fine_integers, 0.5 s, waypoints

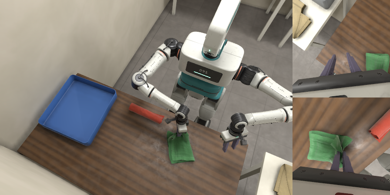R 427 4 57, 12 8 -99, -84 -52 -14, 11. L 425 297 175, 18 18 -97, 69 -72 0, 45. Base. Camera 917 47 1371, -42 -23 -87, -45 89 -2
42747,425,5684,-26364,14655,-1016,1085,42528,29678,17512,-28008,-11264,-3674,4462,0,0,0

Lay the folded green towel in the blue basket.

48671,2259,17263,-24965,15425,-2393,541,42518,29707,17524,-28011,-11265,-3677,4462,-16,2,4
